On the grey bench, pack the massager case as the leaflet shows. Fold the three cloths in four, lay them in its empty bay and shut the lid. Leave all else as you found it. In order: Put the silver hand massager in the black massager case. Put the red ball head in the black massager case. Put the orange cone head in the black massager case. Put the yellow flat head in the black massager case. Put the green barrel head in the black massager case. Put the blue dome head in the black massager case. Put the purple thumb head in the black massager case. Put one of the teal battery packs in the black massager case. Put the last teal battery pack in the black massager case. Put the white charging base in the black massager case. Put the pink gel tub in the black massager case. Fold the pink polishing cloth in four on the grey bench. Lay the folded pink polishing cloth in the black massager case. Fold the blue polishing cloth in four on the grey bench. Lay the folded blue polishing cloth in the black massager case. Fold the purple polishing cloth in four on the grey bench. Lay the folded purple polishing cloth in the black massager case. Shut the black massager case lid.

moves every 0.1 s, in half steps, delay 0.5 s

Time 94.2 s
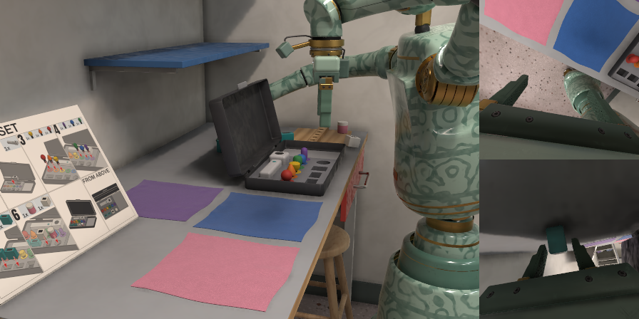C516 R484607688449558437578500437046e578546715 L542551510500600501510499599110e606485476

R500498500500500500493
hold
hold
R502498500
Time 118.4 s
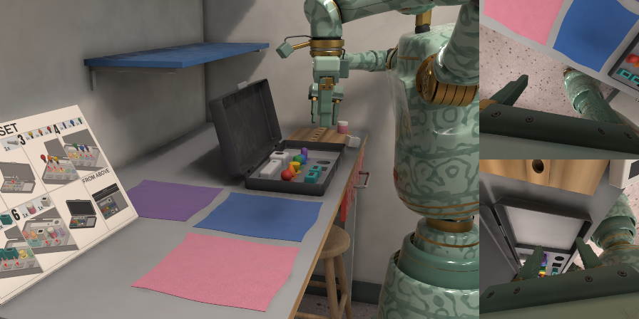C516 R573589684490590458598517512064e650545730 L542551510500600501510499599110e606485476

R580532545e566496452
R553520528
R520508510
hold
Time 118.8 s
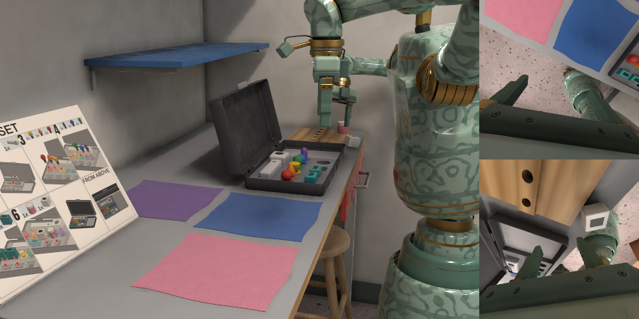C516 R587594698487590458594525523064e669549721 L542551510500600501510499599110e606485476

hold
R499510494
R496522489500500498497
R495526487
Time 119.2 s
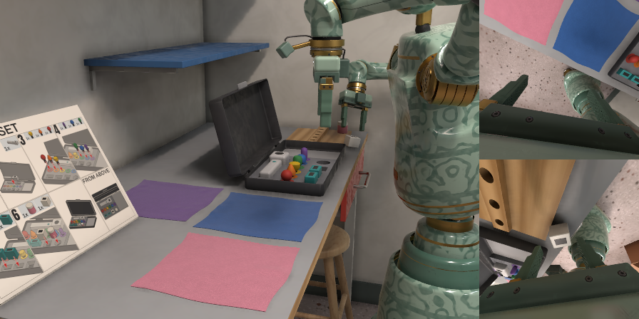C516 R600599705487590458594525523064e679549714 L542551510500600501510499599110e606485476

R495526487500500500497
R497526486e498514498
R497524486
R498516492
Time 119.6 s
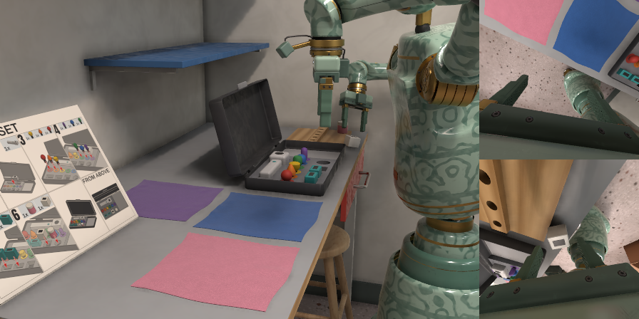C516 R600601704488590458594524523064e678549715 L542551510500600501510499599110e606485476

R500504498
hold
R500498500500500500493
hold
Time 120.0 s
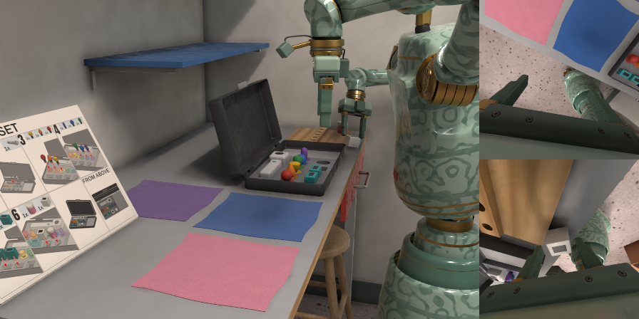C516 R599607701488590458594524523060e677551715 L542551510500600501510499599110e606485476

R500500500500500500493
hold
R500498500500500500493
hold
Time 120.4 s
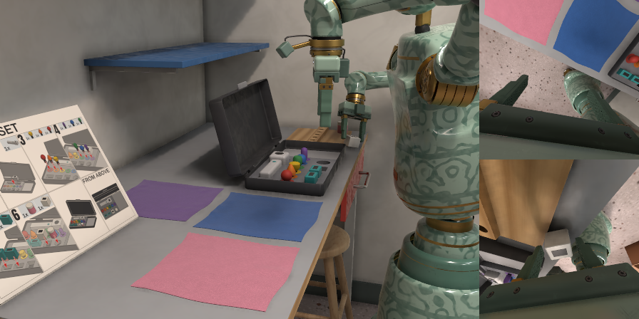C516 R599608701488590458594524523060e677551715 L542551510500600501510499599110e606485476

R502500500500500500493
R502500500
R500498500500500500493
R500498500
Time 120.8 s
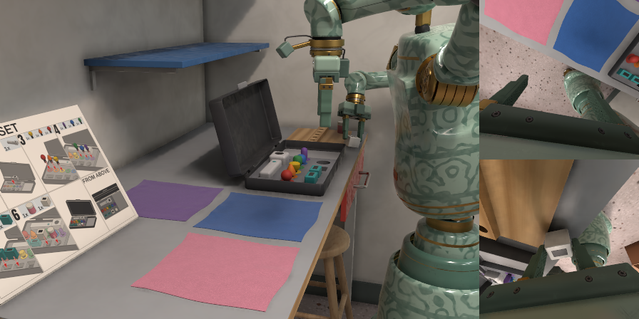C516 R599608701488590458594523523042e677551715 L542551510500600501510499599110e606485476

hold
hold
R498464498501498496500
R489430494504496489500e469480527
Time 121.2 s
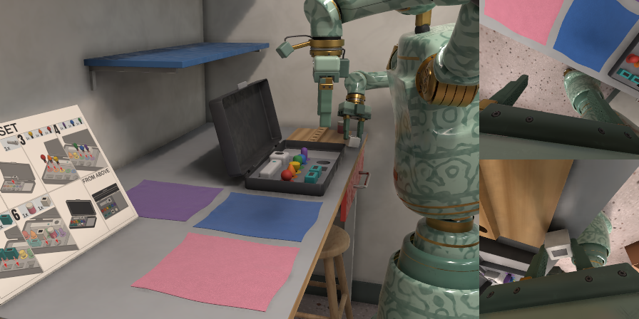C516 R599608701488590458594523523042e677551715 L542551510500600501510499599110e606485476

R463430479506490478500
R438444465509486472500
R428460455507482476500
R430470445505478485500
R436476437503474493500
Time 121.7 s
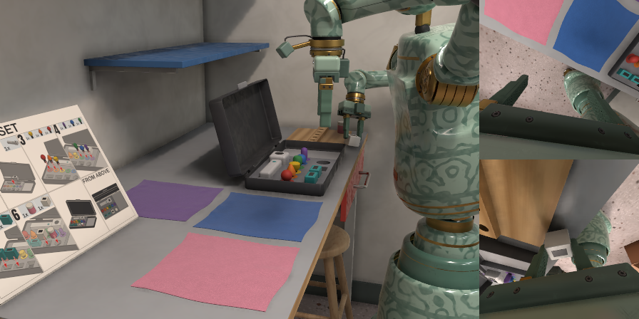C516 R598603700491591459595521524042e674549718 L542551510500600501510499599110e606485476

R437480431502472498500
R436484425500472500500
R439486418498470502500
R446488413496470503500e377460478
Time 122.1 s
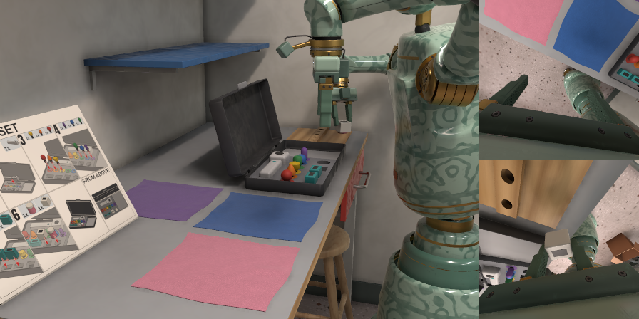C516 R585592692512593464593502536042e645540732 L542551510500600501510499599110e606485476

R454494411498470502500
R464496409498470502500
R473500407498468500500
R479502404498466500500
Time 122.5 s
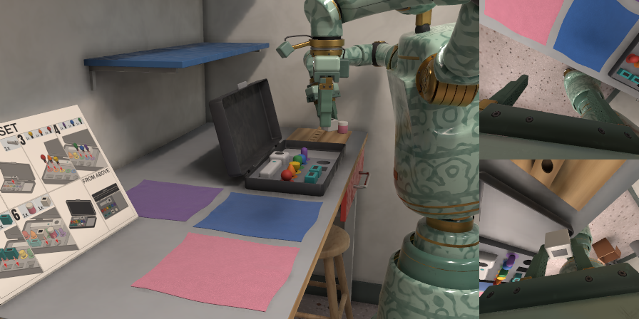C516 R571588677522593470583499555042e616532733 L542551510500600501510499599110e606485476

R483504404498466502500e403490432
R487508403498468502500e409490422
R487510405498468500500
R490516410498472500500
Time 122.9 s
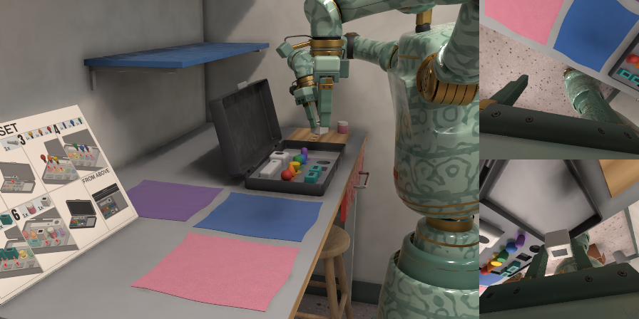C516 R562587657528593475568499573042e590526724 L542551510500600501510499599110e605485476

R493528416496478503500
R496546419496484503500
R500558427498488500500
R500540457
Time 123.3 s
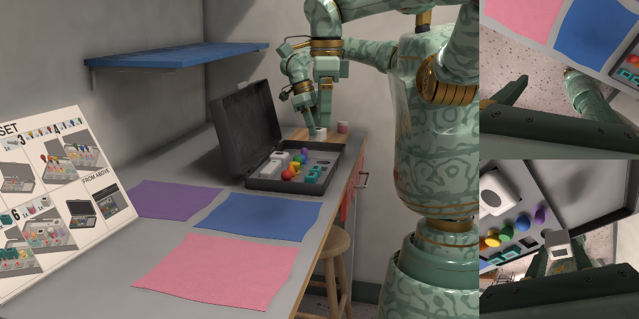C516 R559588636533593483547499588042e570524706 L542551510500600501510499599110e606485476

R499516486
hold
hold
hold
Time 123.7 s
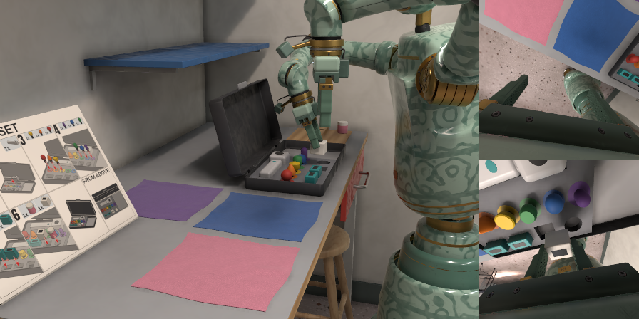C516 R558596617536593488533500595042e558530690 L542551510500600501510499599110e606485476

hold
R500502500
R500506500
R500510500
